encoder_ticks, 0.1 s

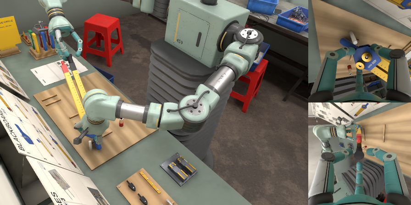R joints 94 66 -89 95 -68 74 -49, 513 -248 1063, 14 76 -64, -60 -45 -66, 39, tips 0 -28 147, 24 14 147, -24 14 147. L joints 74 15 -77 67 -119 94 -20, 573 2 869, -9 -35 -93, 76 -62 16, 50, tips 0 39 146, 17 -11 145, -34 -21 146. Torso joints 363. Base. Camera 855 556 1586, -54 -51 -67, -74 66 10
3113,2794,1031,3133,1278,2889,1495,39,0,-28,147,24,14,147,-24,14,147,2890,2218,1168,2813,696,3122,1818,50,0,39,146,17,-11,145,-34,-21,146,363,0,0,2048

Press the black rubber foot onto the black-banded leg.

3147,2840,1042,3172,1271,2932,1505,40,0,-28,146,24,14,146,-25,14,146,2889,2220,1171,2816,699,3121,1817,35,0,25,143,13,-9,144,-20,-5,140,363,0,0,2048
